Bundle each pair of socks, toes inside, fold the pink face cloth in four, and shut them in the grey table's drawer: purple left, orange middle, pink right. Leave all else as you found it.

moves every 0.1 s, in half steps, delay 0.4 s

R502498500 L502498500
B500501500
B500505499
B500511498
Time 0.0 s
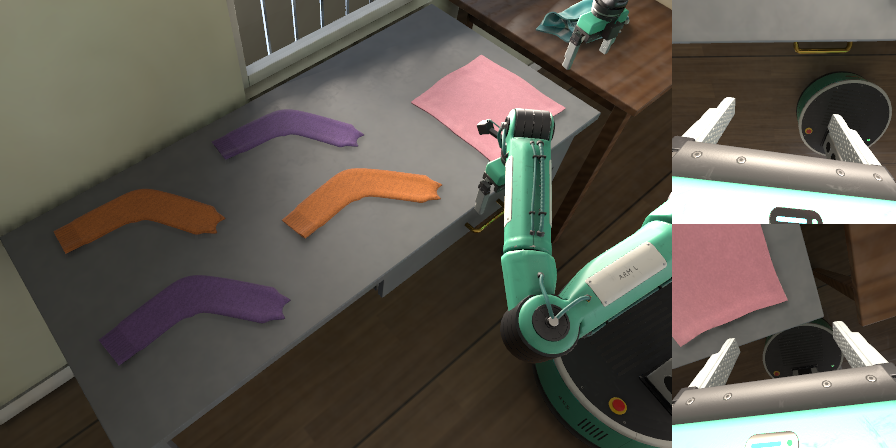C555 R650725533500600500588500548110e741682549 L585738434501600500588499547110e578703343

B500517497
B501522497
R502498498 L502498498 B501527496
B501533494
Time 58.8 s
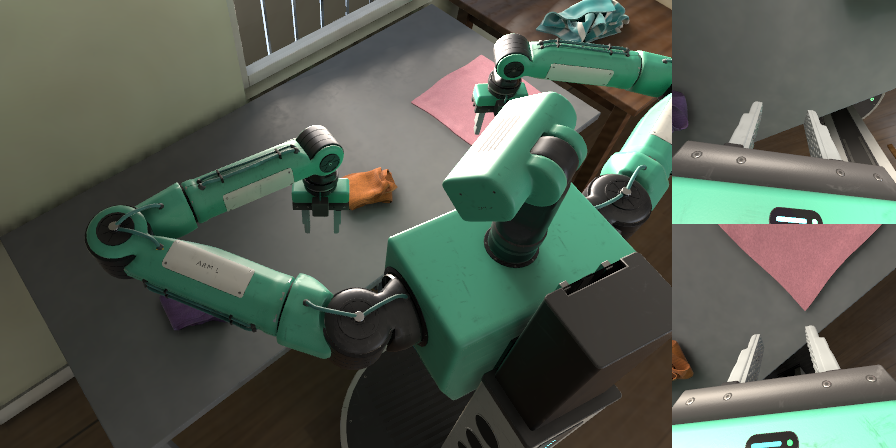C555 R595739488500600500600500504050e687692474 L495739420500599487600500499050e417684378

B500446482
B500453484
B500462487
B500471490
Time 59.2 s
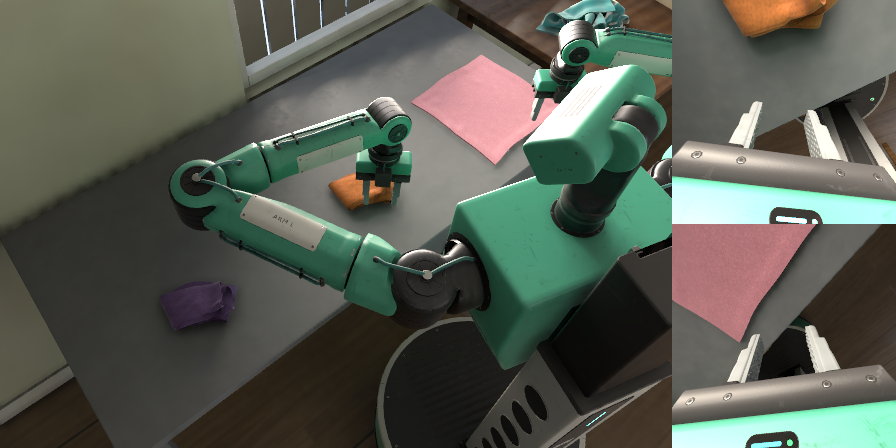C555 R630739498499600500600501497050e720692477 L526739437499599487600500492050e445684400

B500481494
hold
hold
hold
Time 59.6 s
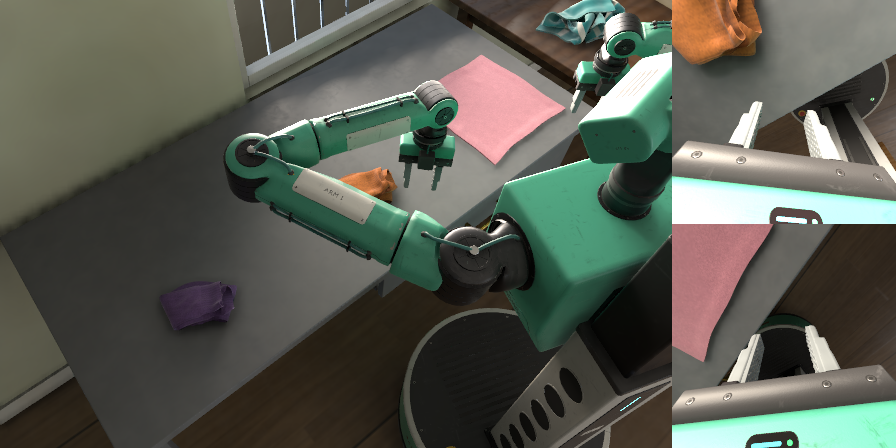C555 R650739502499600500600501493050e737692478 L543739445498599487599500488050e459684410

hold
hold
hold
hold
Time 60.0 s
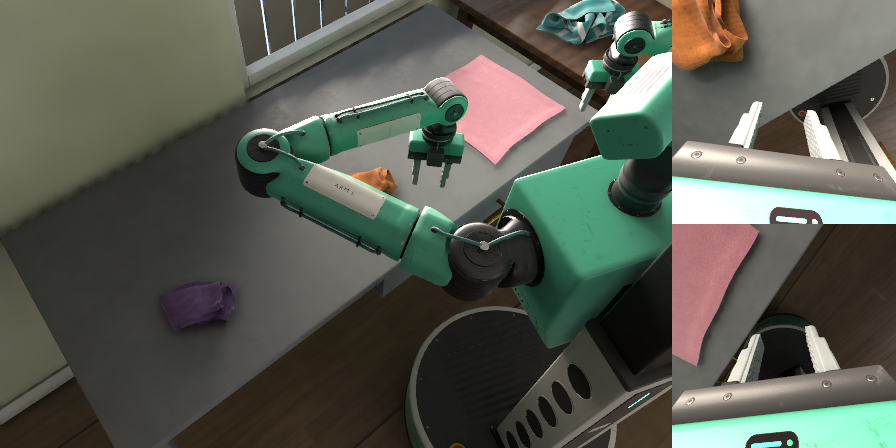C555 R653739503500600500600500493050e743692479 L546739446498599487599500488050e464684413

hold
R483500525500508500500 L504502530502508498500
R465504553500516500500 L509504565502514498500
R450508576500522498500 L511508593501520496500
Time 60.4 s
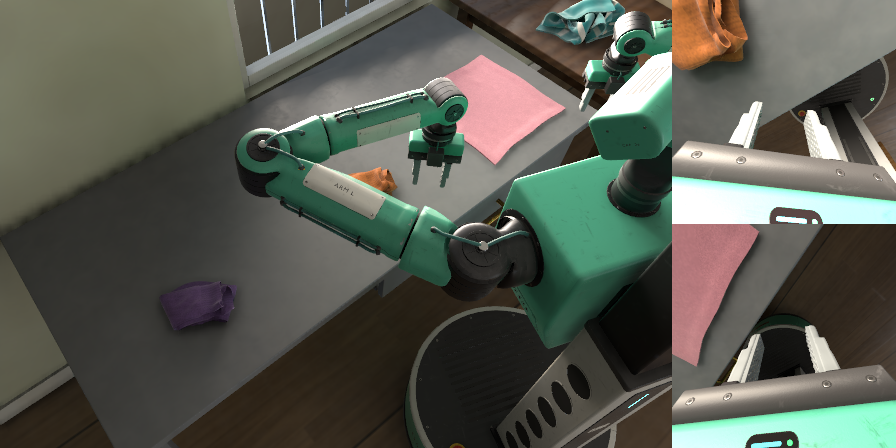C555 R653739503500600500600500492050e743692478 L546739446498599487599500488050e464684414

R443510585500524498500 L513510607503522495500
R441508587500526500500e425498555 L513510609503524495500e539510559
R441506587500526500500e424496551 L513508609506526497500e543506559
R441506587502526500500e420498548 L516508611506526497500e545508558
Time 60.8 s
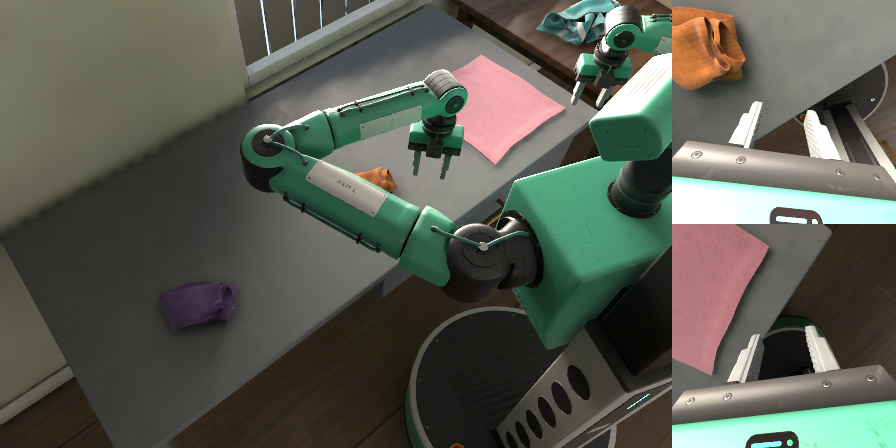C555 R647740513500600500598500482050e735692485 L548740459499599488598498479050e468686420

R440508587502526500500e417502544 L516508611505524495500e548508558
R440508589500526500500e415500540 L514510611505524495500
R440506589502526500500 L514508611506524497500
R440504589502528500500 L514508611506524497500
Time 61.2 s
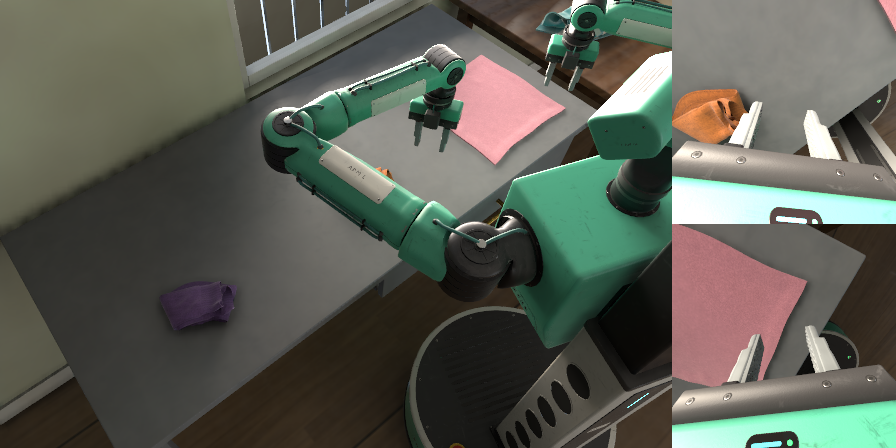C555 R635742532501600498593498464050e720692496 L551742483499600490592497461050e476687433

R440506589502528500500 L514508611506526497500
R440510589502526498500 L514512611506526497500e570510555
R442516589504526497500 L516516611506524497500e578510556
R443528585509524493500 L515528607506522497500e580520549
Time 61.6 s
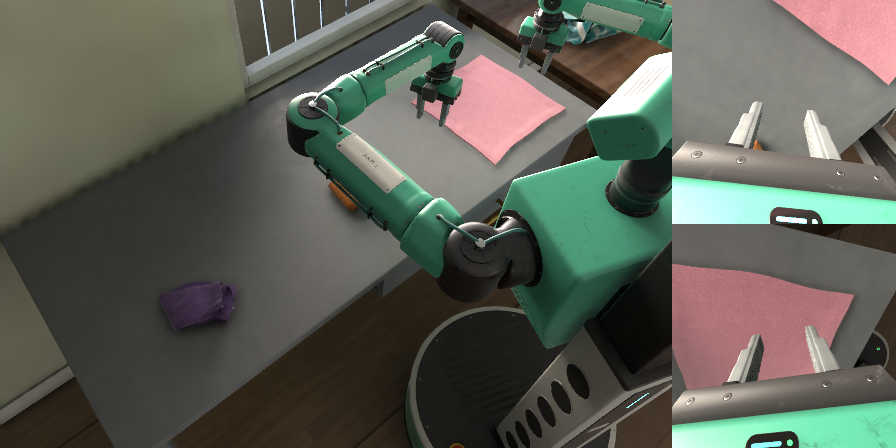C555 R622745551501600497584497447050e701692504 L553744507501600492584495445050e488690445

R447538580513524490500 L512540599506522497500e583526547
R455540565512520488500 L509544581506520497500
R466534549511514490500 L507536562506514499500
R482516527507508495500 L505518534
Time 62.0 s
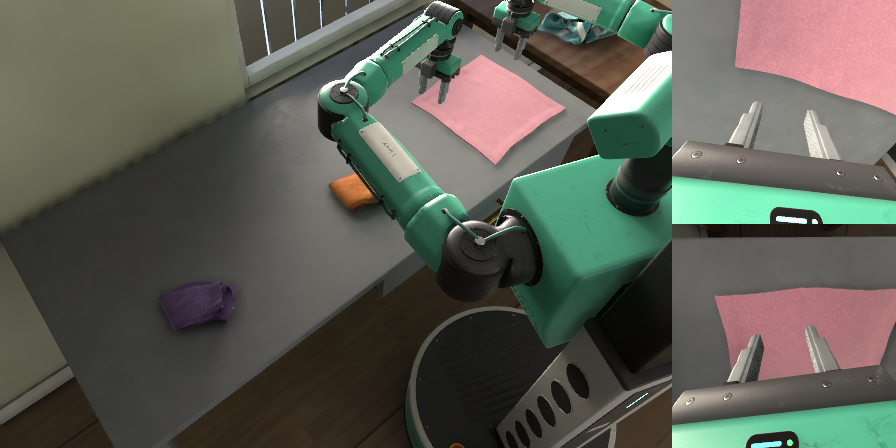C555 R610749571504600498573496431050e677693509 L556749530502600495572495431050e504692456

L501504508502502502500
L500498498
hold
hold
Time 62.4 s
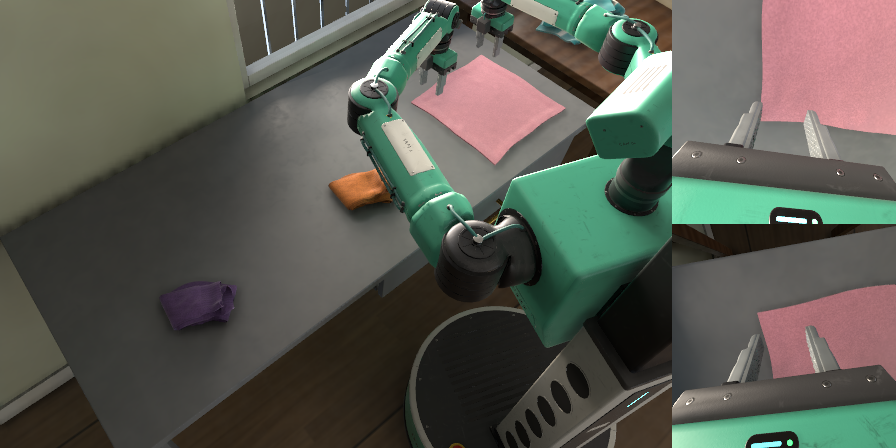C555 R602756582511599503564495424050e656697508 L558757544503600497565496424050e516697462

hold
R488524498504498497500 L484520500502498498500
R476546499505498495500 L472542502502496498500
R478550499 L476548501
R490536499 L490538499500498500500
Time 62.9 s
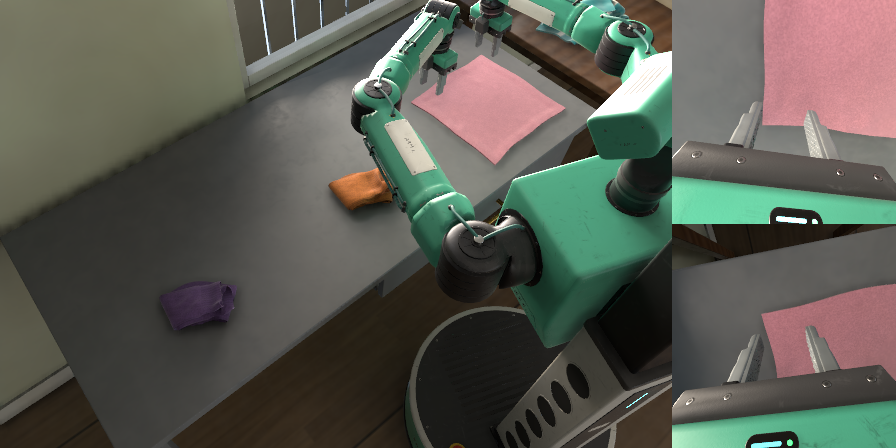C555 R602756582511599504564496423050e656697508 L558757544502600497565496424050e516697462

R502524498502498500500 L498524498
R501516496 L502516498
R501508496 L500508498
hold
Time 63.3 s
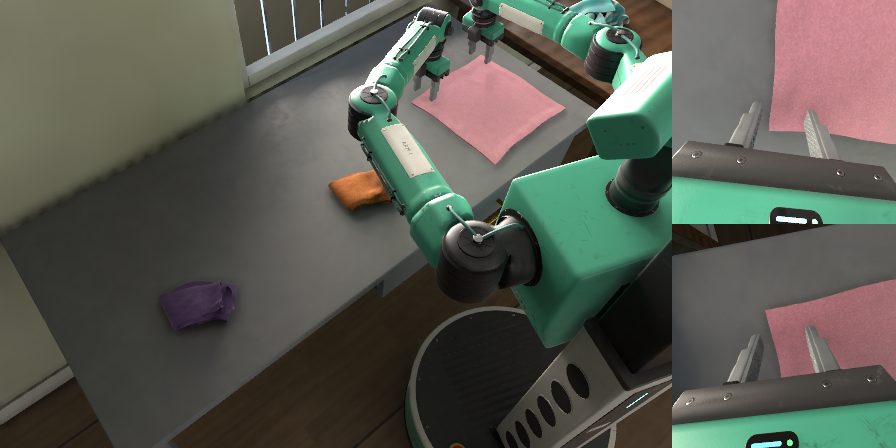C555 R598765583513599506565496424050e650702506 L553765545503600497566496425050e515702461

hold
R499504496500500500460 L500506498500500500460
R499504496500500500460 L500506498500500500460
R499504496500500502465 L500506498500500502460
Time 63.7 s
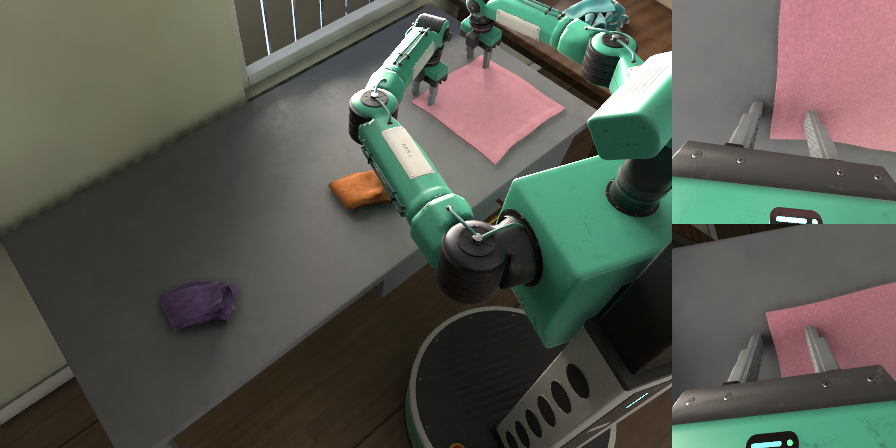C555 R598767583513599507565497424049e650703506 L553767545503600498566496425050e515703461

L498506498500500502490
L498506498500500502495
L500506498500500500494
hold
